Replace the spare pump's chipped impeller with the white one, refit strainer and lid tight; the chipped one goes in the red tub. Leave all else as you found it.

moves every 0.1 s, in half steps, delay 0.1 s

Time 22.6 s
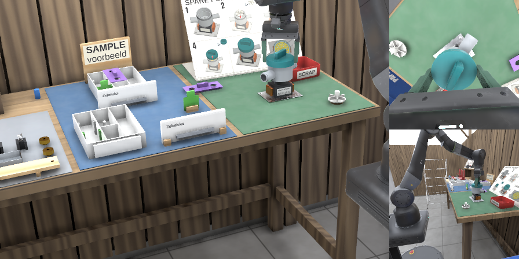C526 R561680743500600500400500499090e602584668

R503494497500386500500
R503494497500386500500
R503494497500384500500
R503494497500384500500
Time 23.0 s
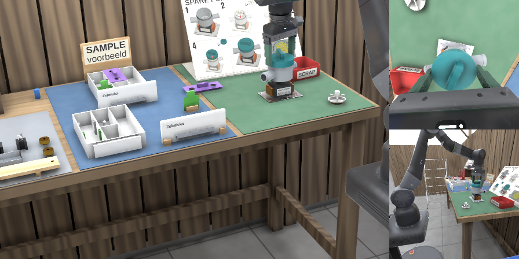C526 R561680743500600500436500424090e602584668

R503494497500384500500
R503494497500384500500
R505494497500384500500
R505494497500384500500
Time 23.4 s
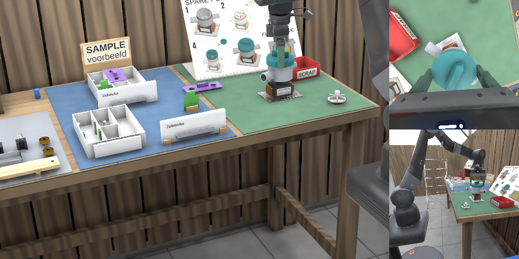C526 R561680742500600500517500401090e602584668

R505494497500386500500
R504494499500386500500
R504494499500384500500
R504494499500398500500
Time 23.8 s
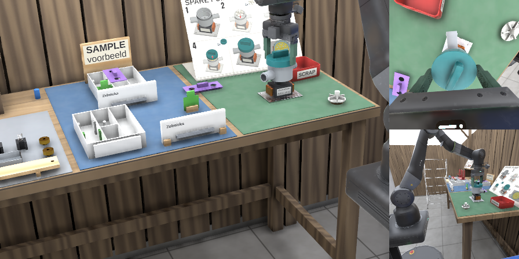C526 R561679742500600500586500449090e603584668

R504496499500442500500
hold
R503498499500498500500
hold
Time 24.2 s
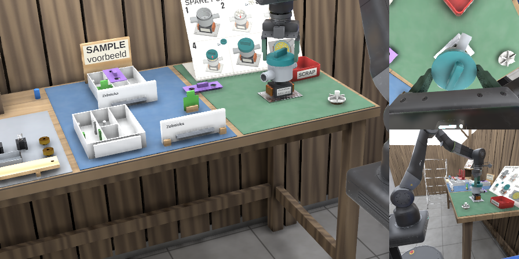C526 R562679742500600500596500472090e603584668

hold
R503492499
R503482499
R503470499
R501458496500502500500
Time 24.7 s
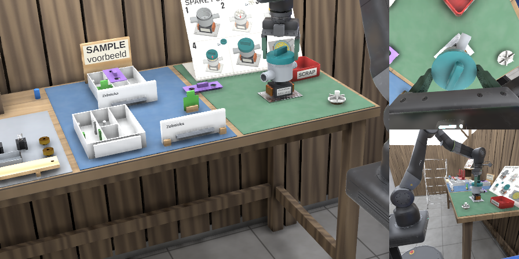C526 R562676742500600500596500472090e603583667

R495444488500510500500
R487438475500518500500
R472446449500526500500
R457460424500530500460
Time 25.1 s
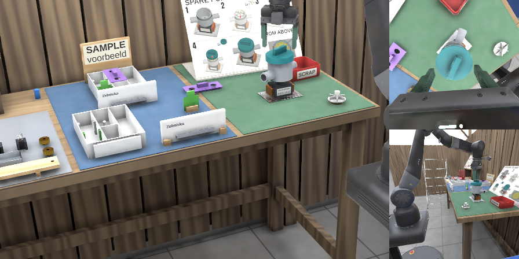C526 R558664737500600500592500460080e606580661

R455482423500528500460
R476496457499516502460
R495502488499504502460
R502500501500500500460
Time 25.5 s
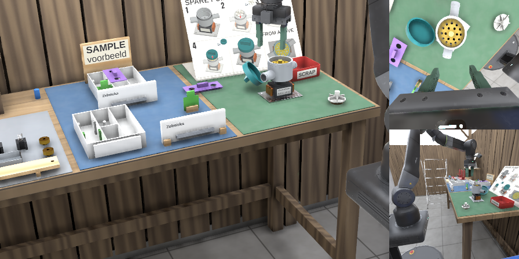C526 R552662727500600500586501449044e606579655

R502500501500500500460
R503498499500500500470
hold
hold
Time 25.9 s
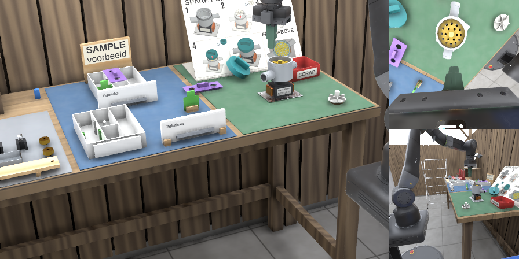C526 R553662727500600500586500449000e606579655

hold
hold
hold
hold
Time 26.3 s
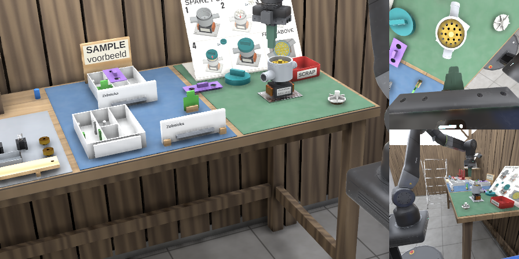C526 R553662727500600500586500449000e606579655

hold
R506502506500522500530
R510506514500546500500
R516510524500570500500
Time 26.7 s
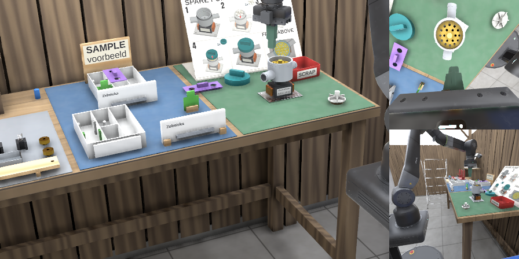C526 R553663728500600500576500435002e606579656

R521512532500590500500
R523514534499600502500
R523516532500602500500
R521520532500602500500
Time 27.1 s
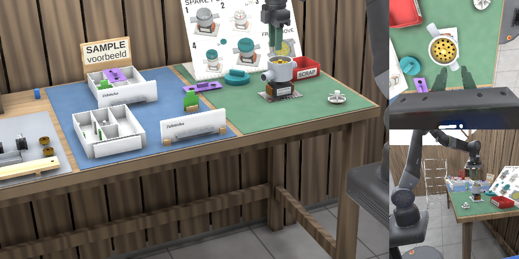C526 R558666736500600500515500401030e605581661

R520524529500602500500
R518528524500602500500
R514530521500598500500
R511528512500580500500
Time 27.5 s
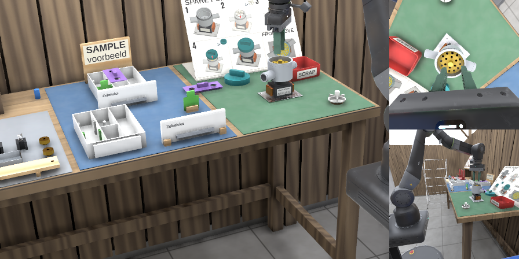C526 R561672742500600500443500418030e604583666

R505522504500558500500
R503510499502530501500
R503502499502510501500
hold
